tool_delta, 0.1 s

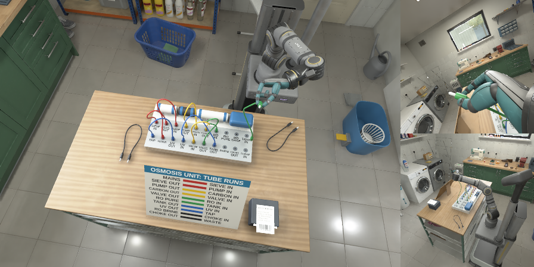R 214 678 458, -45 31 -84, -88 0 47, 2, tips 13 28 104, 14 49 106, 5 37 53. Base. Camera 1191, 2 89 45, 100 -2 0

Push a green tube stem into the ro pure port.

R499499501499500500498t502511497i501489496m500500500
